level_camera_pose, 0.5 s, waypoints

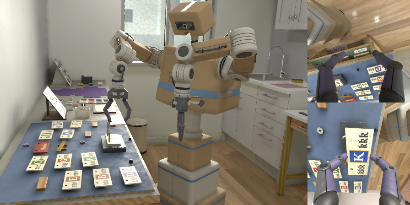R -152 380 1289, 0 100 0, 97 0 24, 53, tips 0 -36 146, 0 34 147. L 115 368 1085, 0 100 0, -2 0 -100, 68, tips 0 43 146, 0 -42 147. Base. Camera 518, 1 22 97, 100 -3 0
R462595572500600500597500524053t500500500i500500500 L529592521500600500498500400068t500500500i500500500 B500500500

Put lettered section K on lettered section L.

R457599571500600500597500522039t500507499i500489498 Li500499500
